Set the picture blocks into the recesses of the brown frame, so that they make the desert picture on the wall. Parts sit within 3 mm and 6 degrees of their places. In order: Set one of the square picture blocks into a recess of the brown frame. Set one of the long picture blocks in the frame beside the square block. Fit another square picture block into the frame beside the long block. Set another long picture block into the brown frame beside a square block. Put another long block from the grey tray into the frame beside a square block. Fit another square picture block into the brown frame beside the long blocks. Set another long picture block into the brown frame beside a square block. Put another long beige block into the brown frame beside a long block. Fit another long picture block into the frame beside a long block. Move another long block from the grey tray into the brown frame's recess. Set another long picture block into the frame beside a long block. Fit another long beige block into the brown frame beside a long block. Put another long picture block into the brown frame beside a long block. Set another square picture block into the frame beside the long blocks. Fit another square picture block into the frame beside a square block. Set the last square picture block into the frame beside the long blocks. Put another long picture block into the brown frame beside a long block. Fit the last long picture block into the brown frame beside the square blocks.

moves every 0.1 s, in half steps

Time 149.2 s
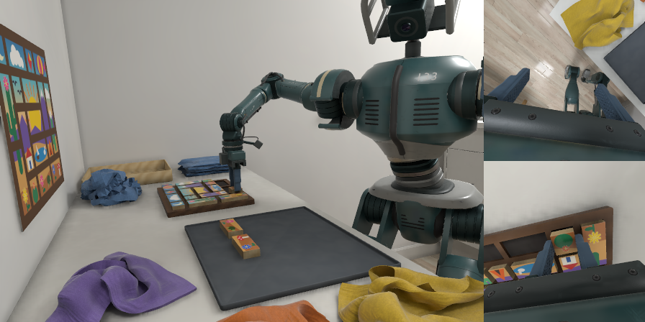C511 R491575534499600500531500405036e533493591 L605513373500600500426500567110e677476379

R500510500
R500510500
R500510500
R502510499
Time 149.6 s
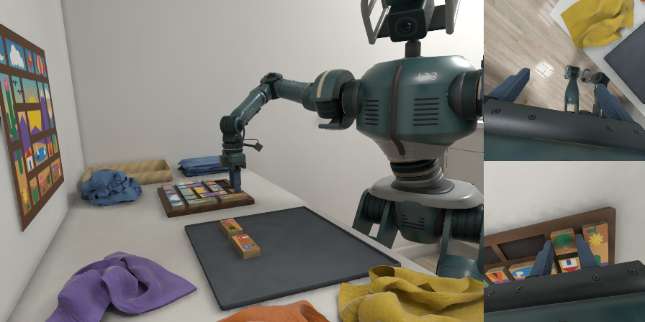C511 R491577534499600500531500405036e532493591 L605513373500600500426500567110e677476379

hold
R500502500
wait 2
R500500500500500500510
R500500500500500500503
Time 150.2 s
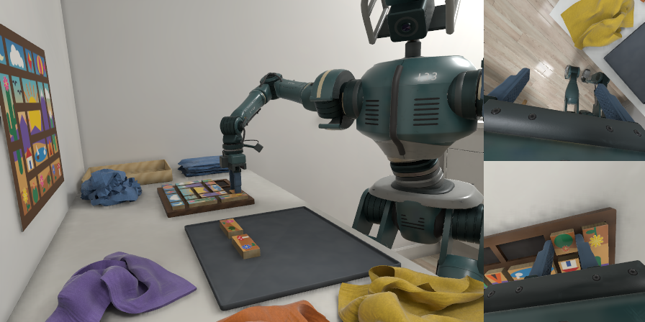C511 R492578534499600500531500405041e531493591 L605513373500600500426500567110e677476379

R500492500e505506504
R500478500
R499466496
R500462486
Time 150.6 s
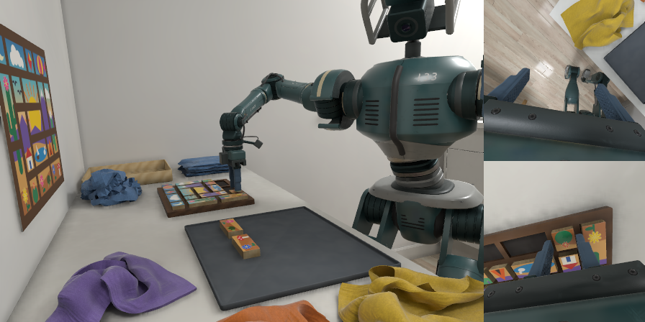C511 R492574534499600500531500405039e533493592 L605513373500600500426500567110e677477379

R499468467500500500540
R497478443500500500540
R496488422500500500540
R497496409500500500540
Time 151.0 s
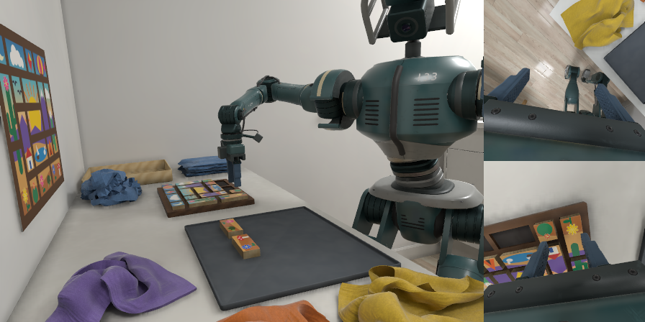C511 R491569523499600500531500405059e526497588 L605513373500600500426500567110e677476379

R497500402500500500538
R498500399
R496500397500502500500
R496500397
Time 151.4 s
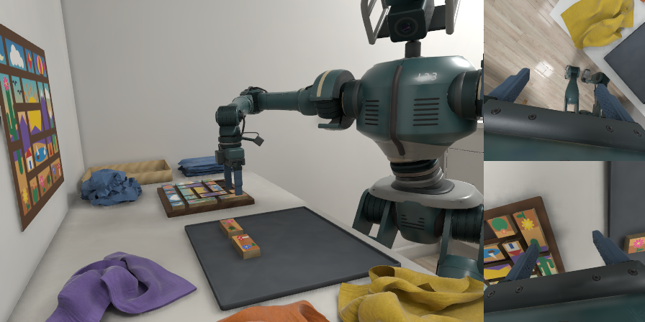C511 R491568505499600500531500405090e509507574 L605513373500600500426500567110e677476379

R496500397
R496500397e446538406
R498504399
R498510399
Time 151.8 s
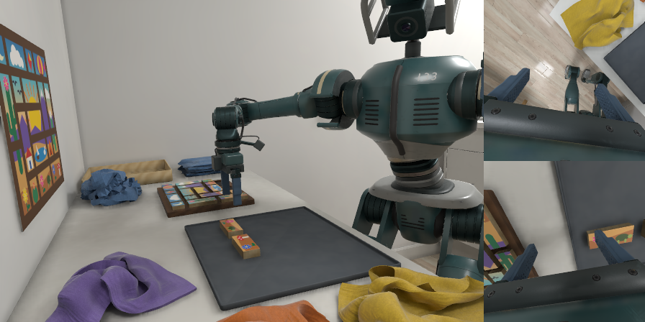C511 R490569480499600500530500405097e497516555 L605513373500600500426500567110e677476379

R497516405
R496520415
R498522435
R499522457
